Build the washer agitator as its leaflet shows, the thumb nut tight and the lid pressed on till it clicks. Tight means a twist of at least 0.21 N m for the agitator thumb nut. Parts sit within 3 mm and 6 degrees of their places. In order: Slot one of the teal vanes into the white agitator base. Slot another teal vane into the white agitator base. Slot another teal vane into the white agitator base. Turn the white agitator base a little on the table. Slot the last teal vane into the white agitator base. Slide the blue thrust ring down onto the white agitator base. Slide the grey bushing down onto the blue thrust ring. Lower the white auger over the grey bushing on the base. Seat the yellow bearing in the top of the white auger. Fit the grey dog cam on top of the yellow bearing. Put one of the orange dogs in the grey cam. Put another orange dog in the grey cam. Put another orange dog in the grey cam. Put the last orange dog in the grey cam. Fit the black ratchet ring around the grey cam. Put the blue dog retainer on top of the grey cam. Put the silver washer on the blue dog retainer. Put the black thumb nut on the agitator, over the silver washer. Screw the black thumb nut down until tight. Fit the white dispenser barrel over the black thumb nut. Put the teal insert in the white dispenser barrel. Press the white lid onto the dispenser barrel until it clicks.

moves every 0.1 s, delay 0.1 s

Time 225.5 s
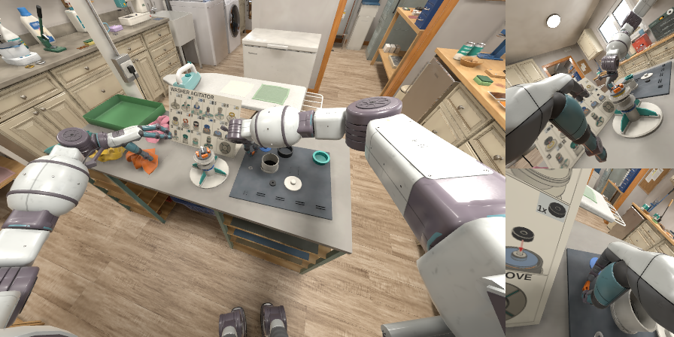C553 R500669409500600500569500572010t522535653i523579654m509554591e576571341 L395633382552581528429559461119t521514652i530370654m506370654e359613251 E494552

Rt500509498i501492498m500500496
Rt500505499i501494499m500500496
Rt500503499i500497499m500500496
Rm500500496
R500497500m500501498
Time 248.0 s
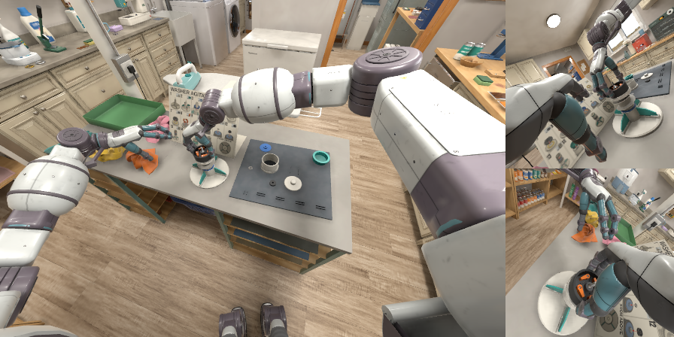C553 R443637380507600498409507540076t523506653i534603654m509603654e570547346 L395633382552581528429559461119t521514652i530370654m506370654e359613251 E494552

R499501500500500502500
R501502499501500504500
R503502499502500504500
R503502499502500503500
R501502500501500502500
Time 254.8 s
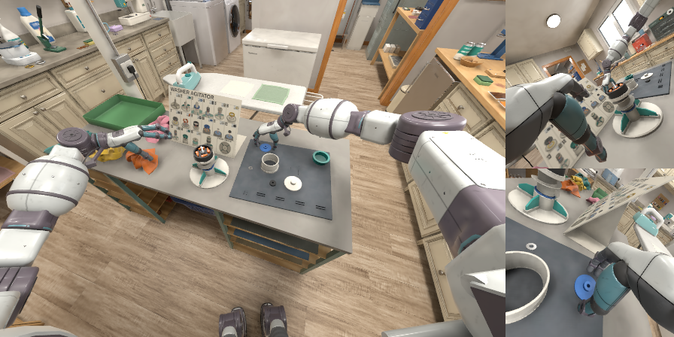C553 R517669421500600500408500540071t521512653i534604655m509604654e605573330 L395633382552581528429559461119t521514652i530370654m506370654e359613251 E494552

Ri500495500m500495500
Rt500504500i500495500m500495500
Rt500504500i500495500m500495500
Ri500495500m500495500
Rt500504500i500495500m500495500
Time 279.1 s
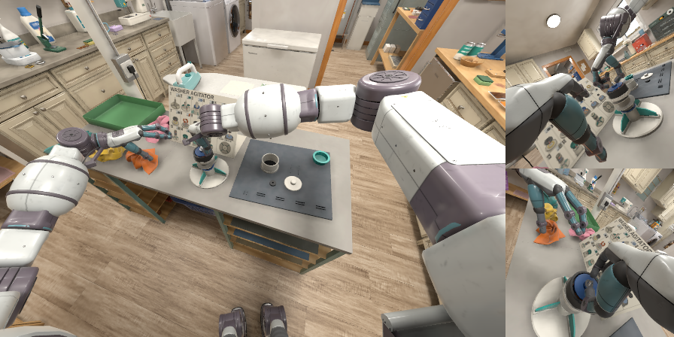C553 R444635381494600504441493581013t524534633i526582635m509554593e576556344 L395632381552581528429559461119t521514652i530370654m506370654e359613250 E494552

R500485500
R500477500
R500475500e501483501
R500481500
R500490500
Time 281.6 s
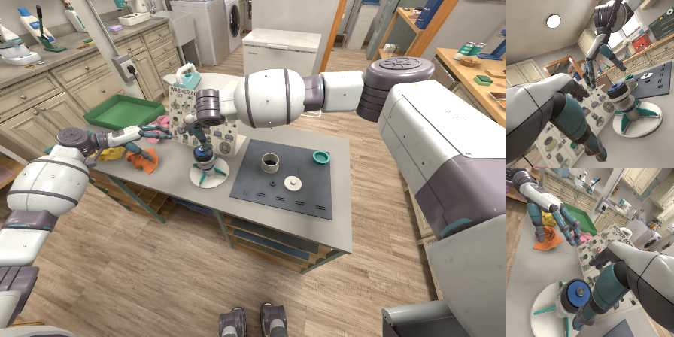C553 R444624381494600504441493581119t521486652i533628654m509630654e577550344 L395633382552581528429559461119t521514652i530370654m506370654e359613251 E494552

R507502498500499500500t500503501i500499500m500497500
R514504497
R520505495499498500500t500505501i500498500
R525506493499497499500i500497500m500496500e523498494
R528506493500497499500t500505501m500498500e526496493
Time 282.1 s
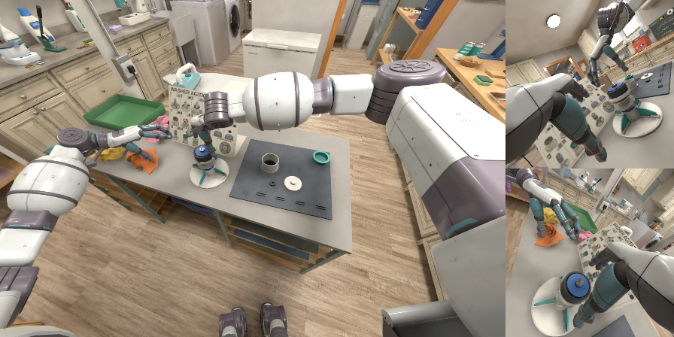C553 R452626379494600504439494579114t522492653i533625654m509627654e585550342 L395633382552581528429559461119t521514652i530370654m506370654e359613251 E494552

R528506493500498499500t500501500
R529508492499497499500t500504500i501496500m500497500
R529507493499497499500t500504500i501494500m500495500
R529507493499498499500t500504500m500495500e526498490
R528507492499497499500t500504500i500495500m500495500e525497490
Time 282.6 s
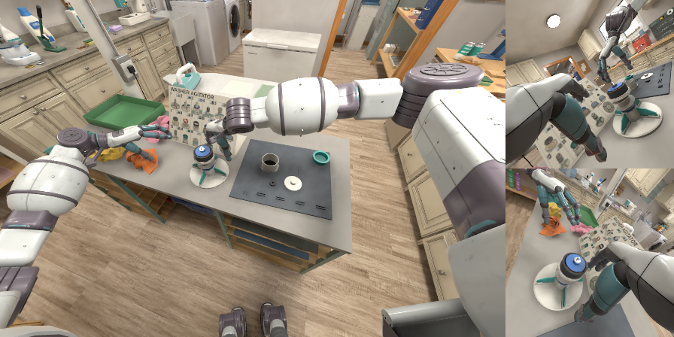C553 R467630375495600503435495576102t522497653i534618654m509621654e599550337 L395633382552581528429559461119t521514652i530370654m506370654e359613251 E494552

R528506493499497499500t500504500i500495500m500495500e526497489
R528507492499497499500t499504500i500494500m500495500e524498488
R528507493499498499500t499504500i500494500m500495500e525498487
R529507493499498499500t500504500i500495500m500495500e525498486
R529508492499497499500t500504500i500495500m500495500e525499485
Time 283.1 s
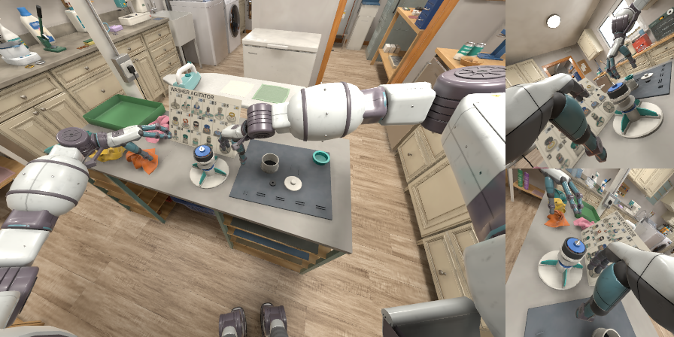C553 R482633371497600502432496573088t521503653i534610654m509613654e613549330 L395633382552581528429559461119t521514652i530370654m506370654e359613251 E494552

R528508492499497499500t500504500i500496500m500495500e524498485
R528507493499497499500t500505500i500495500m500495500e524497485
R528507493i500495500m500495500e523497485
R529507492500497499500t500505500i500495500m500495500
R529507493500497499500i500495500m500495500
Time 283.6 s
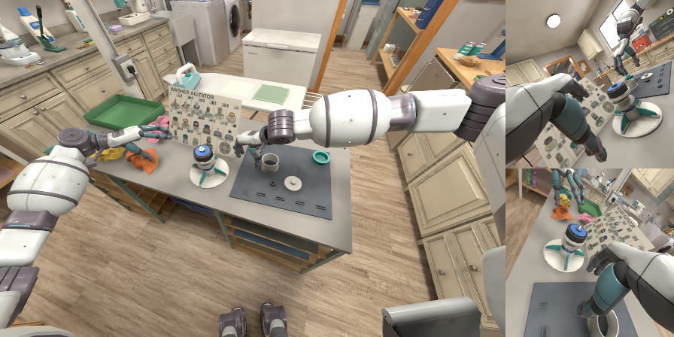C553 R496637367498600501428497570076t521509653i534603654m509607654e623549324 L395633382552581528429559461119t521514652i530370654m506370654e359613251 E494552

R528507492499497499500t500505500i500495500m500495500
R528508492499498499500t500507500i500495500m500495500
R528507493499498499500t500505500i500495500m500495500e521496482
R529507493499497499500t500506500i500495500m500495500e520493482
R528508493499497499500t500504500i500495500m500495500e519494482
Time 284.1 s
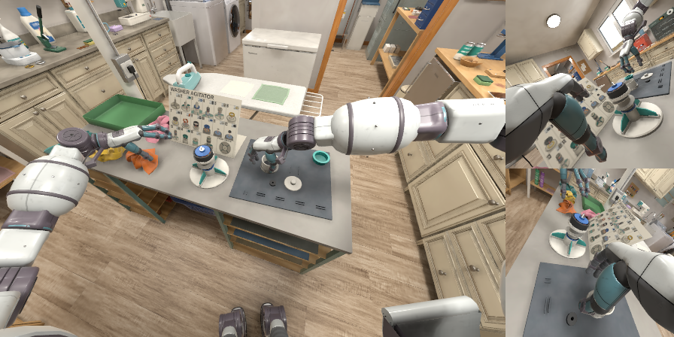C553 R513641363499600501424499565059t521517653i534595654m509598654e637547312 L395633382552581528429559461119t521514652i530370654m506370654e359613251 E494552

R526513493499497499500t500504500i500496500m500495500e516499484
R522518494t500504500i500497500m500495500e512503487
R516523496500499500500t500504500i500498500m500495500e507507491
R510523498500499500500t500505500
R505519499t500501500m500499500
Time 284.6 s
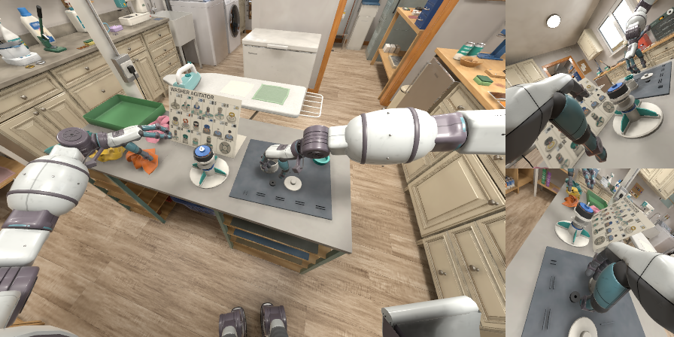C553 R523651360500600500422500563047t521523653i534590654m509591654e642549306 L395633382552581529429559461119t521514652i530370654m506370654e359613251 E494552

R502512500t500505499i500497499m500498499
Rt500501500i500501500m501500500
Rt500504499i500499500m500499500
Rt500500501i500501501m500501501
Rt500499500
Rt500499500
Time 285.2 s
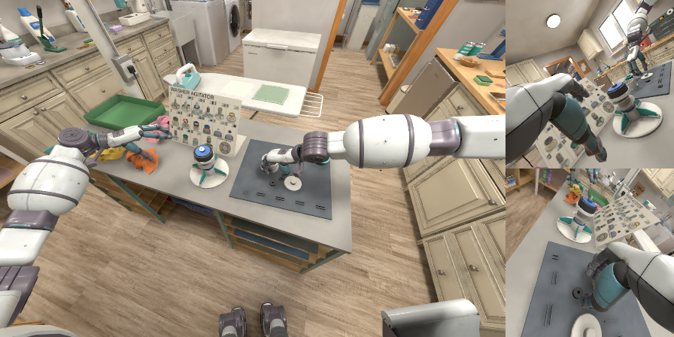C553 R523653360500600500422500563044t521526653i534590655m509590655e642551306 L395633382552581528429559461119t521514652i530370654m506370654e359613251 E494552

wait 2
R500506500
R500513500
R500522500
R500527501
R500528501
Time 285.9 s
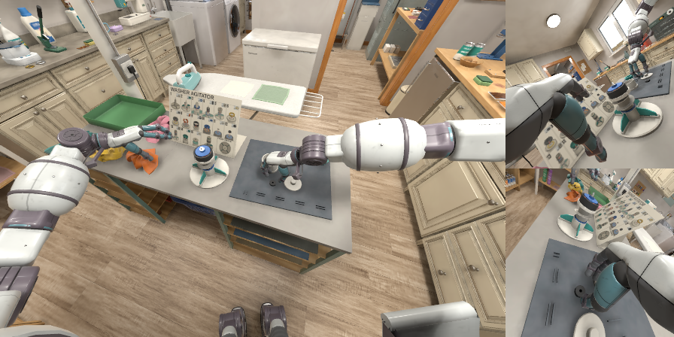C553 R523660360500600500422500563044t521526653i534590655m509590655e641556307 L395633382552581528429559461119t521514652i530370654m506370654e359613251 E494552

R500524500
R500517500e496509503
R500512500
hold
R500501500
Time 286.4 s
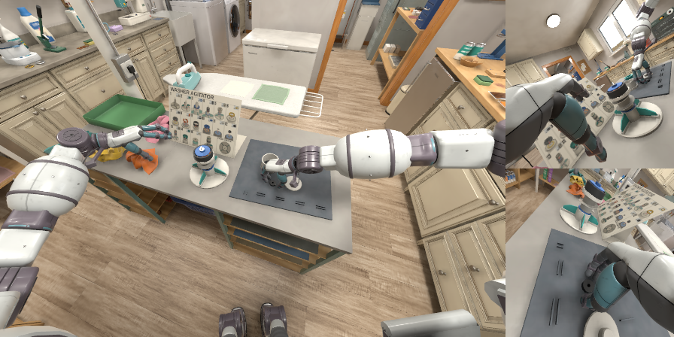C553 R523670360500600500422500563044t521526653i534590655m509590655e639560308 L395633381552581528429559461119t521514652i530370654m506370654e359613250 E494552

hold
Rt500503501i500496500m500496500
Rt500505500i500494500m500494500
Ri500494500
Rt500506500i500494500m500494500
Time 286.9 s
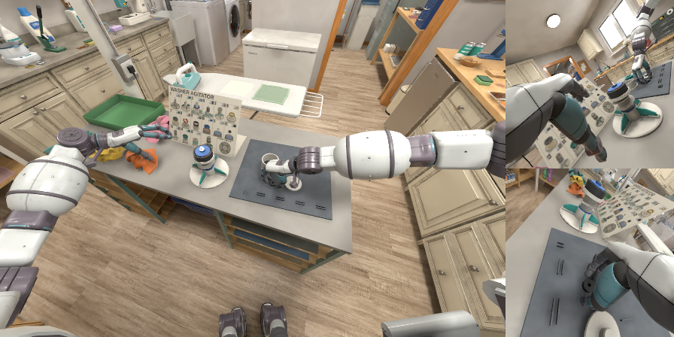C553 R523670360500600500422500563036t521529653i534585655m509586655e639560308 L395632382552581528429559461119t521514652i530370654m506370654e359613251 E494552

Ri500494500m500494500
Rt500504500i500494500m500494500
Rt500505500i500494500m500494500
Rt500501500i500499500m500494500
Rt500502499i500497499m500499499
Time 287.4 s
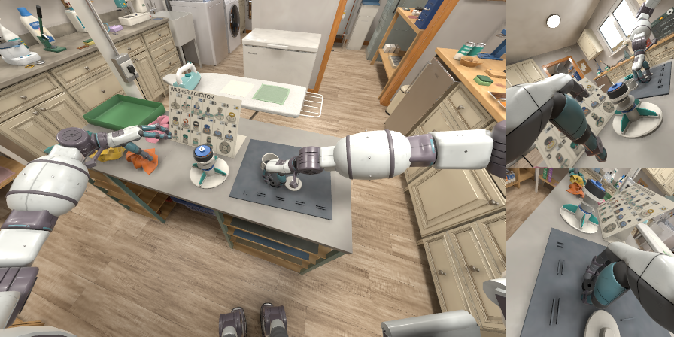C553 R523670360500600500422500563025t521533654i534578655m509578655e639560308 L395632382552581528429559461119t521514652i530370654m506370654e359613251 E494552

Rt501512497i499493498m500495498
Rt502523493i498488496m500491495
hold
Rm499491496
hold
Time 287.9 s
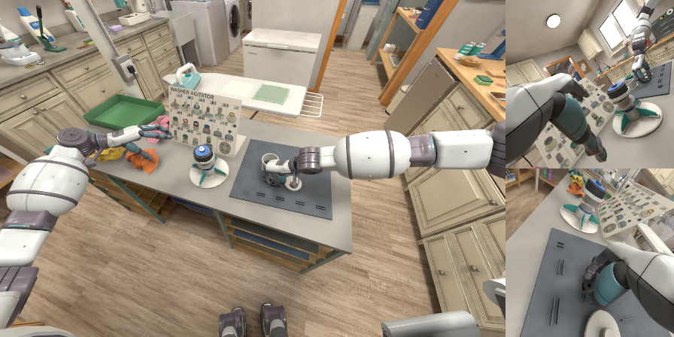C553 R523670360500600500422500563022t521535653i534577655m509576654e639560308 L395632381552581528429559461119t521514652i530370654m506370654e359613251 E494552

hold
R500497500
R499492500500499500500
R494485502500495500500
R487479503500490500500
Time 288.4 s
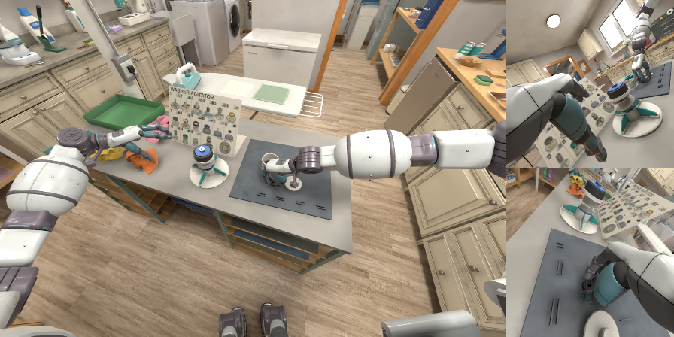C553 R523668360500600500421500562021t522535653i534577655m509576654e639557309 L395632382552581528429559461119t521514652i530370654m506370654e359613251 E494552

R479477504500483500500t502522494i498487496e479464525
R473478505499478500500
R472480508499478500500t502525493i498486496m500490496e463453535
R475483507499479499500t503528491i498484495m500488495e469472526
R477486507500480499500t503529491e480496515
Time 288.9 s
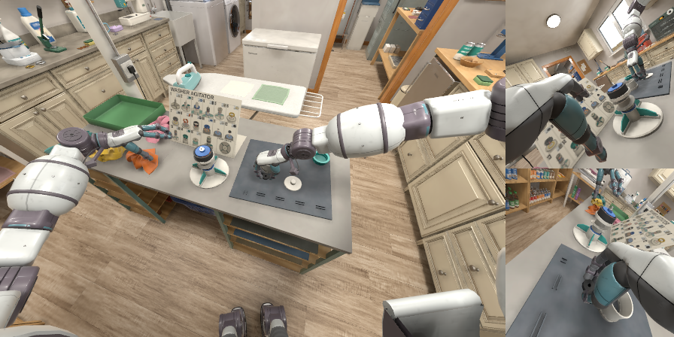C553 R512657363500600500406500533021t521535653i534577655m509576654e625539323 L395633381552581528429559461119t521514652i530370654m506370654e359613250 E494552

R476483507500480500500e488516508
R471482507499475500500e487533508
R465479509499469500500
R460475511500466501500
R458475511500466500500
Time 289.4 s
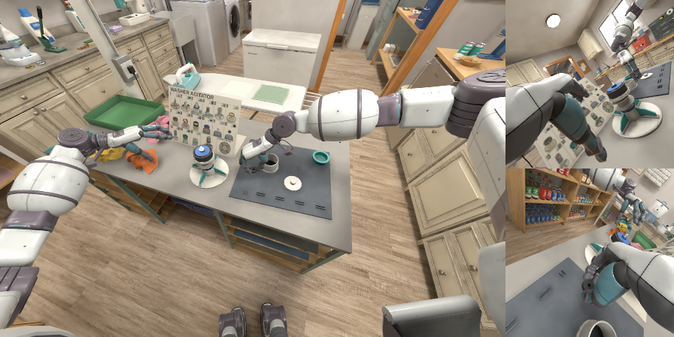C553 R496647367500600500401500487021t521536653i535577655m510576654e613550330 L395632382552581528429559461119t521514652i530370654m506370654e358613251 E494552

R459477510500466500500e446508527
R459475510500466500500e440502526
R460475511500466499500e435499524
R459476511500466499500e430497522
R459478511500466499500e427495519
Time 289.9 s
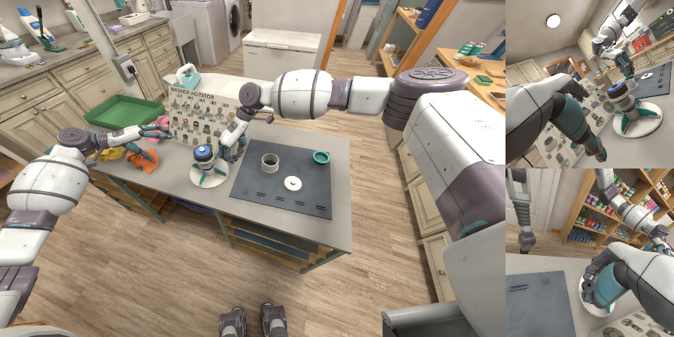C553 R475634372499600500427499431021t521536653i535577655m510576654e582553343 L395632382552581528429559461119t521514652i530370654m506370654e359613251 E494552

R459477511501467499500e424492514
R459476511501467498500e421489509
R460476510501467498500e418488504
R462483509501468498500e419491498
R465487510502470498500e424491493
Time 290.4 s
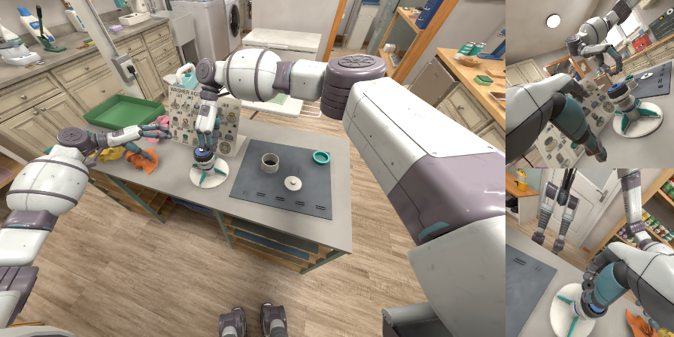C553 R454621377498600498480498402021t521536653i535577655m510576654e543549346 L395633381552581528429559461119t521514652i530370654m506370654e359613251 E494552

R473497508502477498500e439496491
R482506505502485498500t504529490i496483494e457502492
R492509504502492499500e477502495
R498507502
R501506501t504526492i498484495m499489496
